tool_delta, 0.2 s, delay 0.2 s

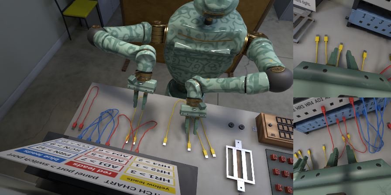R -43 626 392, -15 82 -55, -96 1 29, 25. L 189 734 318, -8 66 -74, -99 1 11, 27. Base. Camera 805, -1 82 57, 100 2 0

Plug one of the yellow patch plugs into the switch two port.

R500500500 L489499510499503500500 B500500500
